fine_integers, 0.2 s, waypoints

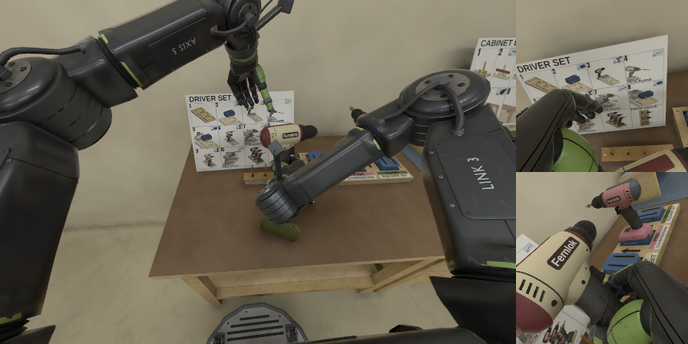R 499 -110 174, 86 26 -43, 26 -96 -7, 14, tips 17 29 122, 22 63 124, 7 53 125, -12 54 121, -26 87 110. L 576 -61 324, -10 -37 -92, -93 -31 22, 94, tips 15 8 124, 21 -101 125, 4 -101 126, -13 -101 122, -27 -98 106. Base. Camera 106 -9 539, 70 -6 -71, -9 -100 0
49934,-11043,17356,-24900,-2702,-15465,1388,1657,2929,12237,2163,6341,12426,679,5294,12480,-1174,5427,12077,-2600,8711,10968,57625,-6138,32411,22698,-15769,1849,9394,1481,772,12410,2143,-10116,12508,436,-10128,12568,-1295,-10138,12172,-2722,-9752,10578,0,0,0

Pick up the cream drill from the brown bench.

51914,-8001,18522,-23836,-2492,-16875,0,1731,6419,10654,2028,4120,11595,497,3922,11708,-1129,4954,11884,-2777,9014,10865,57586,-6047,32409,22701,-15769,1857,9439,1462,845,12417,2139,-10154,12518,442,-10105,12571,-1291,-10157,12169,-2806,-10077,10382,-3,-17,-1
